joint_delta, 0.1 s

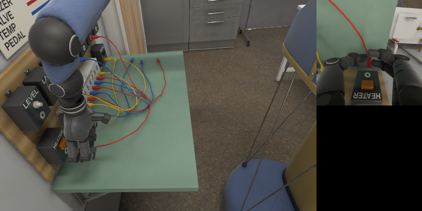R joints 99 2 -114 83 -66 5 81, 814 158 896, 11 1 -99, -1 100 1, 1, tips 0 -14 158, 15 4 160, -15 16 161. Torso joints 731. Base. Camera 534 523 1410, 10 -73 -67, -99 -4 -9

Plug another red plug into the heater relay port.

R502496490485511504491499t500517489i500487492m500483491 T499 B500500500
